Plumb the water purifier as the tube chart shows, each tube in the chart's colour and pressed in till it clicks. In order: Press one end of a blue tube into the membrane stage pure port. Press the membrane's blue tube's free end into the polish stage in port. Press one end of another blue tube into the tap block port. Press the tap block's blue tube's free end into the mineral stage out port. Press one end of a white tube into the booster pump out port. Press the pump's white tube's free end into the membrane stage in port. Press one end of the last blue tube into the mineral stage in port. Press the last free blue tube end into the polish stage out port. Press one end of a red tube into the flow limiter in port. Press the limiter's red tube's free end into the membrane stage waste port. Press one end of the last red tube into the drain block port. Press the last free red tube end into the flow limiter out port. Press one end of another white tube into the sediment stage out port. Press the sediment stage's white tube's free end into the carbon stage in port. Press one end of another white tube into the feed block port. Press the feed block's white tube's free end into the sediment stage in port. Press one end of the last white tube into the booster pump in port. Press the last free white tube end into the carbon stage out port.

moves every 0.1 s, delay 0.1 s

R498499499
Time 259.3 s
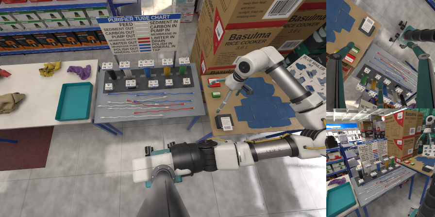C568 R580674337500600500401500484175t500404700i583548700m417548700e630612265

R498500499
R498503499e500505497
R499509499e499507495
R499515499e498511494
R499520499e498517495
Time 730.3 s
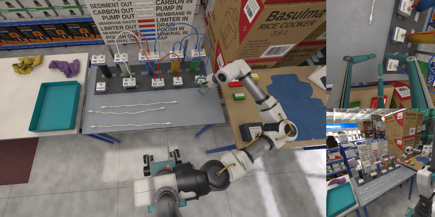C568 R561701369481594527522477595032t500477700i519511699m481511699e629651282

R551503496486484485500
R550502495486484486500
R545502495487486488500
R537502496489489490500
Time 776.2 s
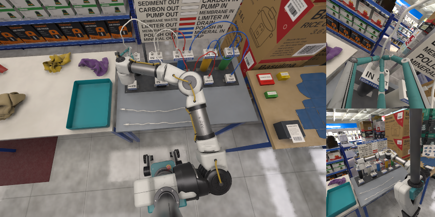C568 R438675426488533594599500513002t500490699i507503699m501504694e526621325

Rt500488501i513508502m480508505
R499498499t500497500i504503501m494502501
Rt500501500i499500500m502500500
Rm504499499
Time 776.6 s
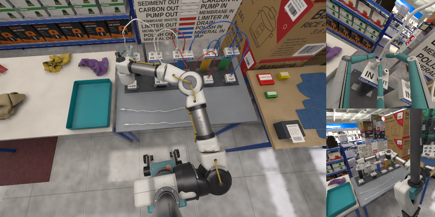C568 R439675426488533594599500513038t500475699i521513700m476513700e526621325

Ri499499500
R500497492t500501500
R502492479
R504487463498501501500
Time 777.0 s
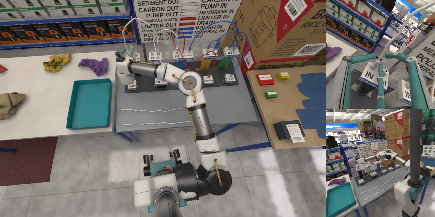C568 R438674425488533594599500513033t500477699i520511700m480512700e526620325

R506484449495502505500
R507486442491504509500
R507488441487506512500e518481496
R507490443484508514500
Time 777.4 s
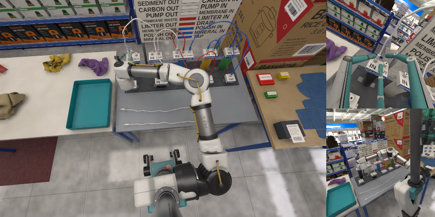C568 R440670411488536592599506511032t500478699i520511700m480512700e531614324

R506490445482509515500
R505492445482510515500
R505494447482511514500
R503497447482511513500
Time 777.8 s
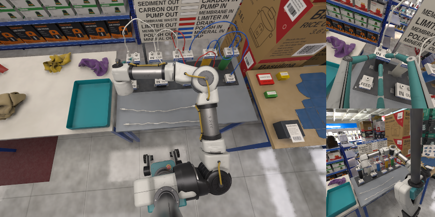C568 R442669393489550586597523499032t500478699i520511700m480512700e537610323

R499502448482512513500
R496507451483513513500
R491514452483514512500
R488518454483514512500
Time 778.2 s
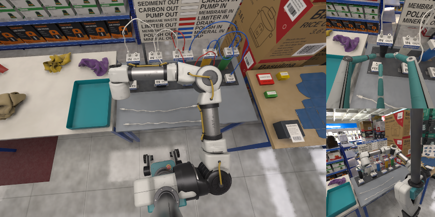C568 R443670376490565575591537481032t500478699i520511700m480512700e538610323

R485522455483515511500
R484524456483515511500e481515503
R484524456483516510500
R484525455483516509500
